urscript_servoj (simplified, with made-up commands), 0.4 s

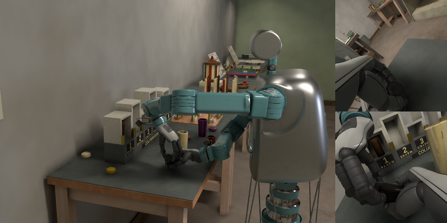R joints 48 -11 -90 83 -35 -82 159, 470 199 24, 59 70 -39, 77 -64 2, 7, tips 13 36 122, 21 60 124, 5 56 123. L joints 104 26 -110 77 117 -105 -150, 469 208 64, -1 -2 -100, 95 -32 0, 35, tips 14 -21 124, 22 -71 125, 3 -71 125. Torso joints 238. Base. Camera 42 1526 612, 31 -92 -25, -95 -32 1
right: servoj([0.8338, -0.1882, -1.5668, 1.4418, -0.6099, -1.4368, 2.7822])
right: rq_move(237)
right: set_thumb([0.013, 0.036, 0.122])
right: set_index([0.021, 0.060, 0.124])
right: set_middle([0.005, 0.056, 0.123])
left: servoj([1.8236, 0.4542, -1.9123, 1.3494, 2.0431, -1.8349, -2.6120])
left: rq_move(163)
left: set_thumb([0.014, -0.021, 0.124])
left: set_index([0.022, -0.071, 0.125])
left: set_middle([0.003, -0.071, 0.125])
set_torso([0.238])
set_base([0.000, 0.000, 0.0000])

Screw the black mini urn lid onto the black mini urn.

right: servoj([0.8342, -0.1881, -1.5659, 1.4447, -0.6099, -1.4383, 2.7804])
right: rq_move(255)
right: set_thumb([0.018, 0.045, 0.120])
right: set_index([0.021, 0.052, 0.122])
right: set_middle([0.005, 0.057, 0.123])
left: servoj([1.7967, 0.5072, -1.8809, 1.3238, 2.1041, -1.7789, -2.4167])
left: rq_move(131)
left: set_thumb([0.015, -0.015, 0.124])
left: set_index([0.022, -0.078, 0.125])
left: set_middle([0.004, -0.079, 0.125])
